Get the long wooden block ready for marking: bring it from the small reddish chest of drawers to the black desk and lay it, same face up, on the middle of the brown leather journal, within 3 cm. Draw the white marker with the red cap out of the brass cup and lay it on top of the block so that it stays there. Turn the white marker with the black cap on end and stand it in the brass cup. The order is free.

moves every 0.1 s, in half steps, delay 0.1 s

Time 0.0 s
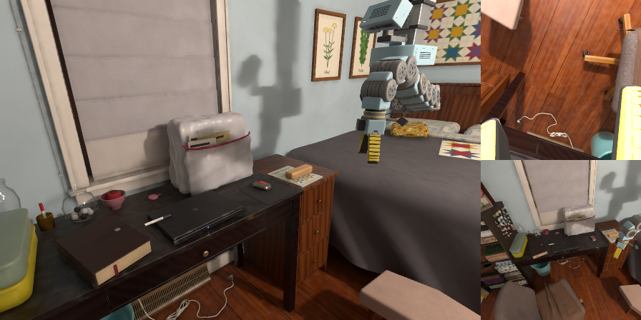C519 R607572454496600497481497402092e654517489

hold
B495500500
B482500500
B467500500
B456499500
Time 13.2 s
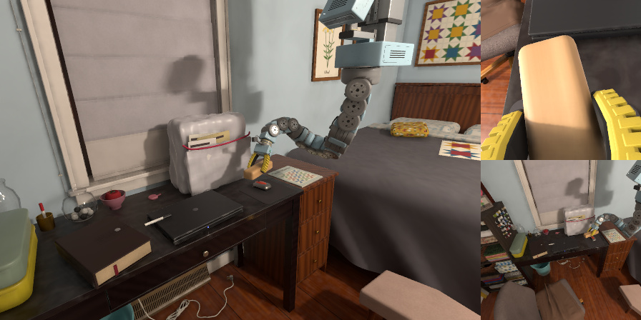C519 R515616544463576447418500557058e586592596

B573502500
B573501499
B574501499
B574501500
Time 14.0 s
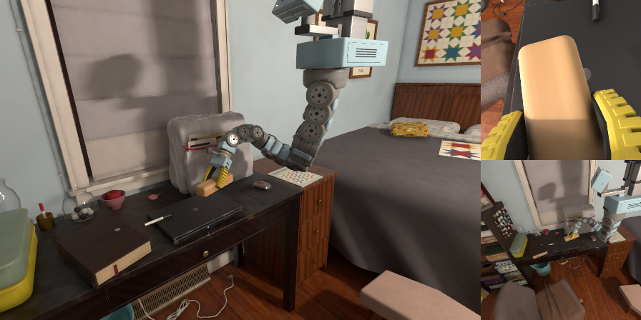C519 R464616503463576447418500558058e536592555

B571501500
B569502499
B567502499
B565501500
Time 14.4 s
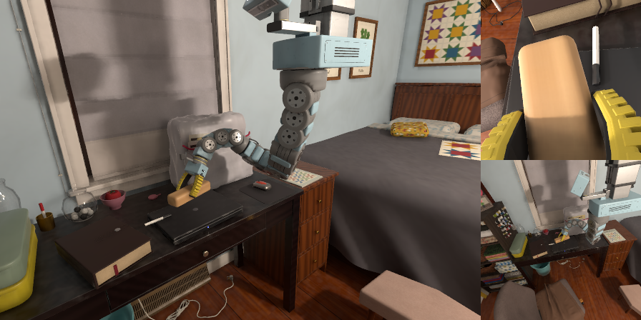C519 R439616483462576447418500558058e511592535

B563501500
B561501500
B559501499
B557502499
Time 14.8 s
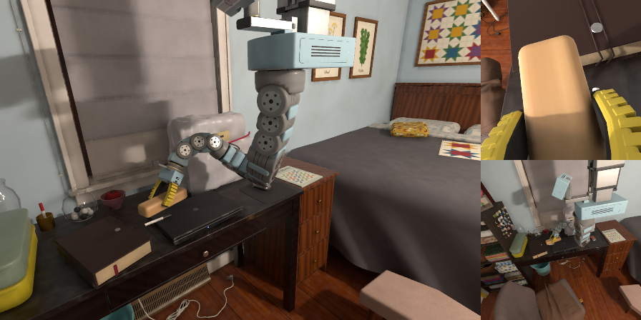C519 R417616465463576447418500558058e489592518

B553502500
B550501500
B547501500
B544501500
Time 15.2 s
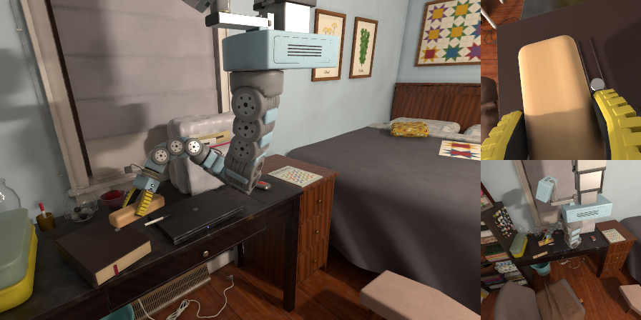C519 R398616450462576448419500558058e470592502

B540501499
B537501499
B533500500
B530500500
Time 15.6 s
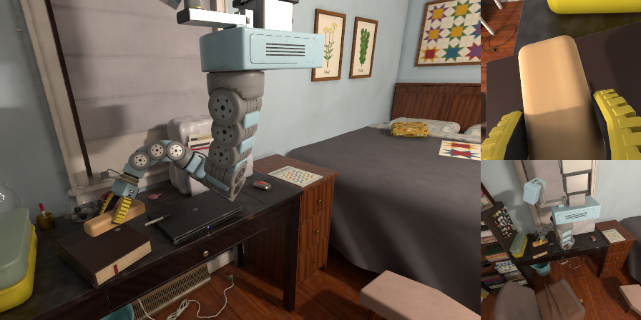C519 R384616439462576448419500558058e456592491

B526501500
B521501500
B517501500
B514500500
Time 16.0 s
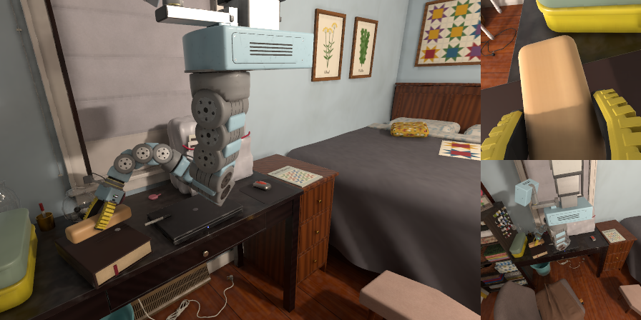C519 R375616431462576448419500558058e447592484

B510500500
B505500500
hold
hold
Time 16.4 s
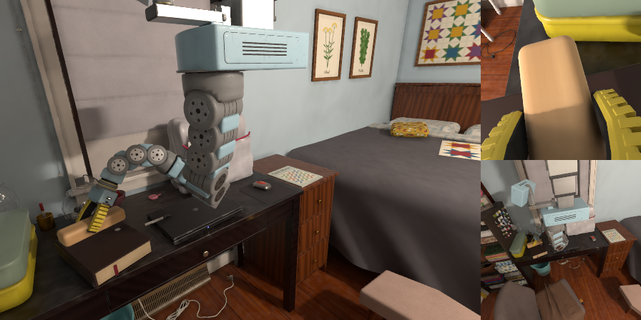C519 R371616429462576447419500558058e443592481

hold
hold
R504510509
R509522516
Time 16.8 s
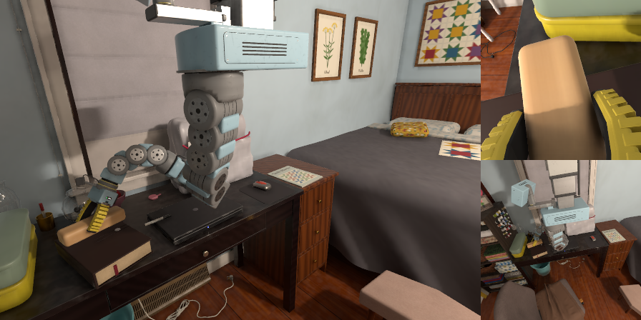C519 R371616429462576448419500558058e444592481

R509528513
R504528509
R502526506
R502520503
